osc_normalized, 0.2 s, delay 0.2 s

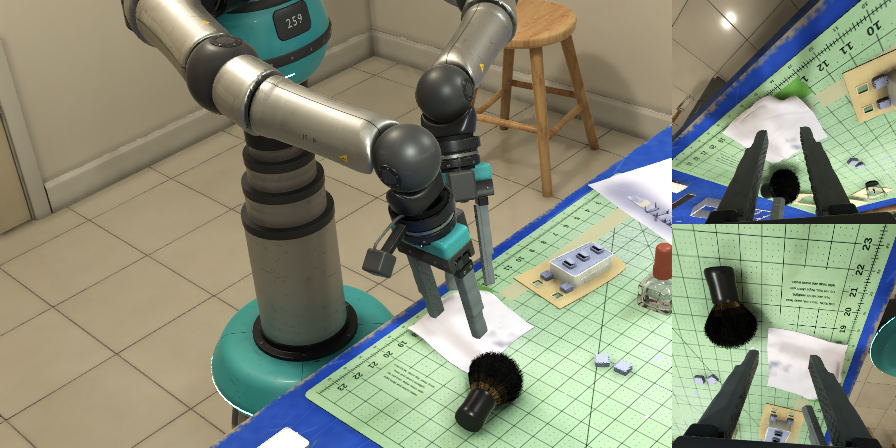R 574 -218 833, 5 20 -98, -100 2 -5, 55. L 515 -125 808, 35 -26 -90, 59 81 0, 35. Camera 1227 -923 1571, -65 54 -53, 69 72 -10

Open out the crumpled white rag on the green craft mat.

[-0.020, 0.040, -0.015, -0.031, 0.018, -0.090, -0.28, -0.020, 0.019, 0.003, -0.011, -0.011, -0.012, 0.13]
